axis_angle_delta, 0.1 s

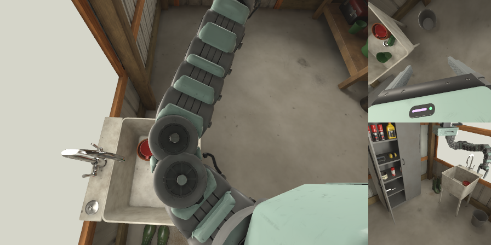R 305 -582 1203, 0 0 -100, 0 -100 0, 110. Base. Camera 244 -51 1733, 16 -33 -93, -90 -43 0

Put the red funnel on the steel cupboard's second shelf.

position: 0.0 0.1 0.0; rotation: 0.49 -0.87 0.08 0.1
base: 0.2 -1.1 3.0
